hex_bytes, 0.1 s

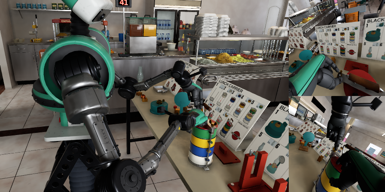R 228 452 846, 23 84 50, 61 -52 60, 30, tips 15 16 124, 15 78 126, 6 44 74, -10 40 66, -21 39 60. L 267 403 935, 23 94 -25, -58 -7 -81, 6, tips 15 -32 124, 15 -62 125, 7 -44 74, -10 -40 66, -21 -39 59. Base. Camera 646, 1 35 94, 100 -2 0

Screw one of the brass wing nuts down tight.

800800800800800800D858008008008008008008008008008008008008008008007F87FC8177C77BA8E5FC17FF7DB8008018277FF800800800800800800800800800800800800
